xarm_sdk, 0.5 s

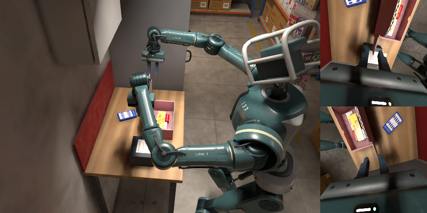R 605 -130 231, -5 19 -98, 97 23 0, 26. L 525 142 210, 3 -14 -99, -95 -32 1, 26. Base. Camera 138 839 988, 29 -67 -68, -91 -41 1
right.set_servo_cartesian([605.5, -130.0, 230.6, -179.8, -11.1, 103.4])
right.set_gripper_position(203)
left.set_servo_cartesian([524.6, 142.1, 210.2, 179.2, -8.3, -71.1])
left.set_gripper_position(199)
base.move(0.0, 0.0, 0.0)

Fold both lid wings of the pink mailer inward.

right.set_servo_cartesian([613.1, -128.6, 214.5, -179.8, -8.3, 109.0])
left.set_servo_cartesian([524.7, 142.1, 209.6, 179.4, -8.4, -71.0])
base.move(0.0, 0.1, 0.0)
